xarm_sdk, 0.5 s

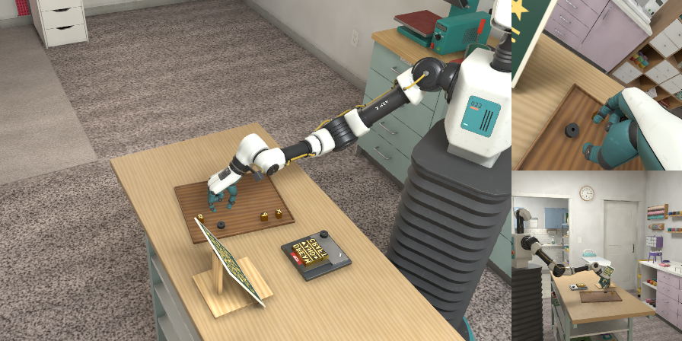R 525 -574 72, 0 0 -100, 83 -56 0, 20, tips 15 23 124, 15 71 125, 6 43 74, -10 40 66, -21 39 60. Base. Camera 1511 227 1204, -65 -45 -61, -59 80 4
arm.set_servo_cartesian([524.8, -574.3, 72.0, -180.0, -0.2, 56.1])
arm.set_gripper_position(174)
arm.move_thumb(14.8, 22.6, 124.2)
arm.move_index(15.3, 71.1, 125.5)
arm.move_middle(6.4, 43.4, 74.4)
arm.move_ring(-9.9, 40.4, 65.8)
arm.move_little(-21.5, 39.1, 59.6)
base.move(0.0, 0.0, 0.0)

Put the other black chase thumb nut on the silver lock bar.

arm.set_servo_cartesian([533.4, -567.2, 58.6, -180.0, -0.1, 56.0])
arm.move_thumb(14.7, 22.4, 124.8)
arm.move_index(14.6, 71.6, 125.2)
arm.move_middle(6.3, 43.5, 73.9)
arm.move_little(-21.0, 39.4, 59.6)
base.move(0.1, -0.2, 0.0)
